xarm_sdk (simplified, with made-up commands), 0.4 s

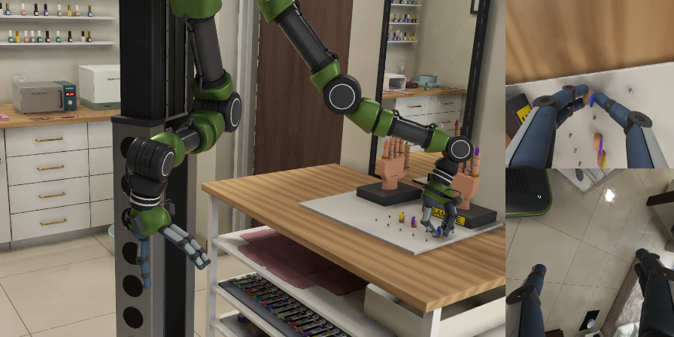R 142 -372 98, 50 0 -87, 87 0 50, 126, tips 0 -75 146, 12 74 147, -12 74 147. L 600 324 31, 15 14 -98, -71 -67 -21, 10, tips 0 16 146, 12 -11 147, -12 -13 147. Base. Camera 708 -1375 637, -36 89 -27, 92 38 4
right.set_servo_cartesian([142.1, -371.6, 97.9, 149.9, 0.0, 90.0])
right.set_gripper_position(850)
right.move_thumb(0.0, -74.8, 145.6)
right.move_index(11.5, 73.6, 146.7)
right.move_middle(-11.5, 73.6, 146.7)
left.set_servo_cartesian([599.6, 324.2, 31.0, -168.0, 0.1, -46.7])
left.set_gripper_position(69)
left.move_thumb(0.0, 15.7, 145.7)
left.move_index(11.5, -10.6, 146.9)
left.move_middle(-11.5, -12.8, 146.7)
base.move(0.0, 0.0, 0.0)

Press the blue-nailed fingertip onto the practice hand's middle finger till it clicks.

right.set_servo_cartesian([142.3, -371.5, 97.8, 149.9, 0.1, 90.0])
left.set_servo_cartesian([598.8, 325.2, 54.7, -166.8, 0.1, -54.0])
left.set_gripper_position(0)
left.move_thumb(0.0, 3.5, 140.5)
left.move_index(11.5, -2.2, 143.3)
left.move_middle(-11.5, -6.9, 143.4)
